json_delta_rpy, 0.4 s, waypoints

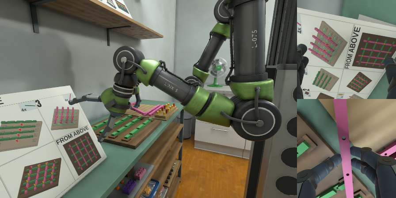R 597 -212 71, 0 -3 -100, -52 -85 3, 12, tips 0 -16 145, 12 13 147, -12 13 147. L 471 302 167, 81 17 -56, -55 -12 -83, 126, tips 0 75 145, 12 -74 147, -12 -74 147. Base. Camera 100 659 336, 40 -89 -21, -91 -41 0

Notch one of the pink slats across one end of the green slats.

{"right": {"position": {"x": -29.0, "y": 57.9, "z": -0.1}, "rotation": {"roll": -0.2, "pitch": 0.8, "yaw": 19.7}, "grip": 0.00, "thumb": {"thumb_x": 0.0, "thumb_y": 7.2, "thumb_z": -2.5}, "index": {"index_x": 0.0, "index_y": -6.0, "index_z": -1.9}, "middle": {"middle_x": 0.0, "middle_y": -6.0, "middle_z": -2.0}}, "left": {"position": {"x": 0.0, "y": -0.1, "z": 0.0}}, "base": {"forward": 0.0, "left": -0.2, "turn_left": 0.0}}
